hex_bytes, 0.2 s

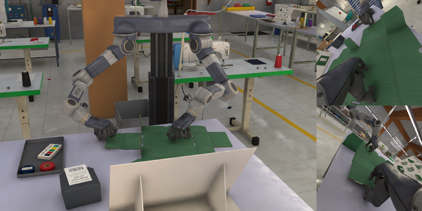R -228 726 1420, 33 94 -5, 93 -33 -13, 7, tips 17 30 106, 19 60 105, 6 43 69, -10 40 61, -21 40 55. L 99 733 1430, 1 100 -1, 89 0 46, 30, tips 14 -15 107, 16 -78 107, 6 -44 75, -10 -40 66, -21 -39 60. Base. Camera 732, 0 36 93, 100 0 0

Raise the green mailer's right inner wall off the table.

80C85C7747FE804808EE77FC7ED8087F181E81380080182080280680B7FC7FB80D8037F9800800800800A59800800800800800800800800800800800800800800800800800800
